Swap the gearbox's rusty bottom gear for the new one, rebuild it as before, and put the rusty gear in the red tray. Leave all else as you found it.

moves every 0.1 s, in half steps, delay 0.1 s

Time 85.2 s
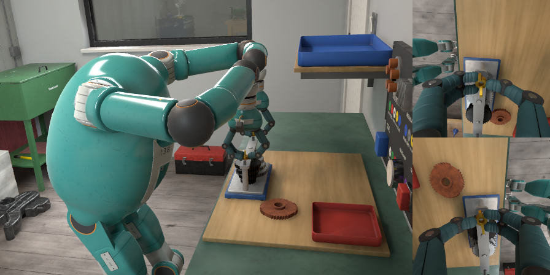C520 R519610510498600501402498521009t500485629i512512631m488510631e489561442 L530610556498600501598503478009t500516629i512489631m488489631e534557630

R500514500 L500514500
R500516500 L500516500
R500514500 L500514500
L500506500498500498500
hold
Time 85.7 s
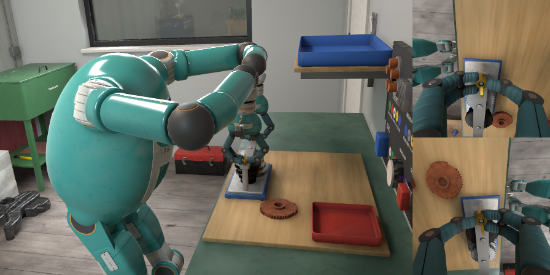C520 R519613510498600501402498521009t500484629i512512630m488510630e489563442 L530613556498600501597502478010t500516629i512489630m488489630e534558630

L500504500500500500500
hold
Rt500503499i500496499m500497499 Lt500497499i500503499m500504499
R502500500t500501500i500499500m500499500 L502500498t500499500i500501500m500501500
Rt500499500i500501500m500501500 L502498498t500501500i500499500m500499500
R502500500t500497500i500503500m500503500 Lt500503500i500497500m500497500
R500492500t500496500i500504500m500504500 L500494500t500504500i500496500m500496500
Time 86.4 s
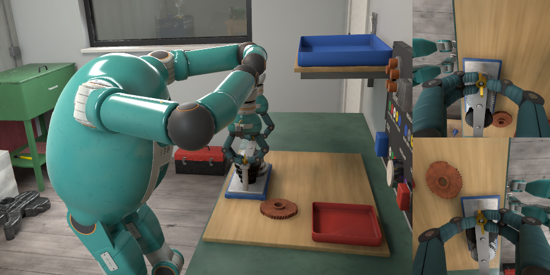C520 R519613510497600501402497521011t500483629i512512630m488511631e489563442 L530612556498600501597502478011t500517630i512489631m488488631e534558630

R500474500t500493500i500508500m500510500 L500486500t500507500i500491500m500491500
R496462501t500487501i500515500m500517500 L498480500t500513501i500482500m500484500
R488462503t500484505i500522508m500523508 L495480503t500516506i500477508m500478508
R474472504t500481514i500521515m500521515 L487484505t500519513i500474516m500475516
R457486508500502500500t500483514 L481492506t500517514
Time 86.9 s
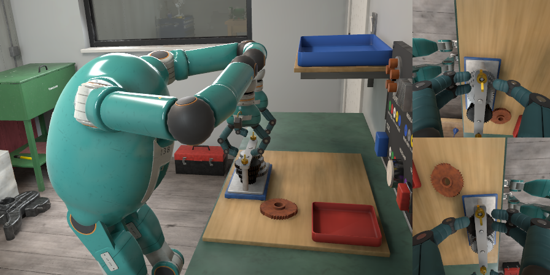C520 R518607510498600501402498521040t500470631i512528633m488528633e489559442 L530609556498600500597502478041t500530632i512472633m488472633e534556630

R445498508i500507507m500507507 L477498509
R441502509i500505503m500505503 L476502510i500499502
R451508509 L481502508
R468522505
R484524502 L498500500
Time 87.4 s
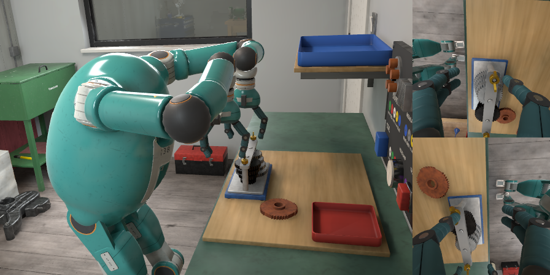C520 R504605512498600501403498522075t500453646i512545646m488545646e487558440 L524608558498600500598502478077t500548646i512454647m488454647e533556632

R494514501
R504504509 L496500491
R514500526 L486500474
R527500529 L473500471
R540500513 L460500487
